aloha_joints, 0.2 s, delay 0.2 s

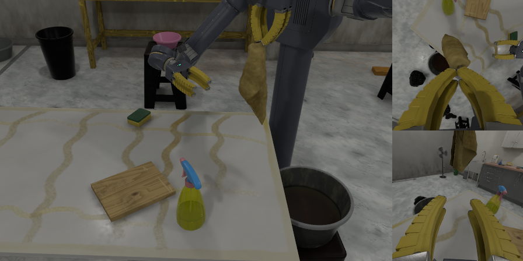R joints 29 28 -21 101 123 -77 -33, 586 -81 266, 14 97 -17, 99 -14 0, 51. L joints 109 34 -83 92 150 -124 102, 600 160 509, 5 -9 -99, -5 -99 9, 0. Camera 1504 650 902, -63 -52 -57, -64 77 0
[1.895, 0.586, -1.453, 1.608, 2.616, -2.167, 1.787, 0.00, 0.498, 0.483, -0.360, 1.758, 2.153, -1.344, -0.579, 0.46]

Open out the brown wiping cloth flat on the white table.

[1.896, 0.586, -1.453, 1.609, 2.616, -2.167, 1.787, 0.00, 0.498, 0.484, -0.360, 1.758, 2.153, -1.344, -0.579, 0.46]
